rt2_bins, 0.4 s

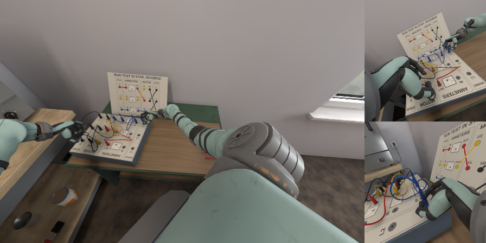R 594 -269 108, 9 88 -46, 100 -8 4, 6, tips 16 25 90, 16 50 92, 5 37 53. L 584 3 239, -26 -27 -93, -72 69 0, 11, tips 14 -22 90, 14 -57 92, 6 -36 62. Base. Head -46 46. Camera 87 -60 698, 42 -50 -75, -72 -69 5

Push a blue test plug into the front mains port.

0 128 128 134 128 128 128 230 127 129 128 127 129 128 128 127 133 128 128 128 128 128 128 219 128 128 128 128 128 128 128 128 128 128 128 128 128 128
